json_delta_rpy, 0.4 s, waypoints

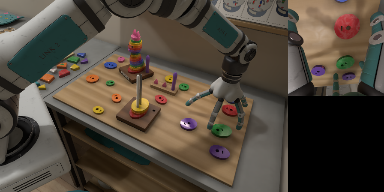R 694 -134 46, -3 -4 -100, -55 -83 5, 158, tips 0 -118 127, 110 -36 131, 50 68 146, -50 68 146, -110 -36 131. Base. Camera 157 -409 570, 44 62 -65, 83 -56 3

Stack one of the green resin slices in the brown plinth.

{"arm": {"position": {"x": -2.1, "y": 0.8, "z": -23.7}, "rotation": {"roll": 0.0, "pitch": 0.1, "yaw": 2.0}, "thumb": {"thumb_x": 0.0, "thumb_y": 0.0, "thumb_z": -0.3}, "index": {"index_x": 1.6, "index_y": -0.6, "index_z": -1.6}, "middle": {"middle_x": -0.1, "middle_y": 0.0, "middle_z": 0.1}, "ring": {"ring_x": 0.0, "ring_y": 0.1, "ring_z": -0.1}, "little": {"little_x": -1.7, "little_y": -0.6, "little_z": -1.6}}}
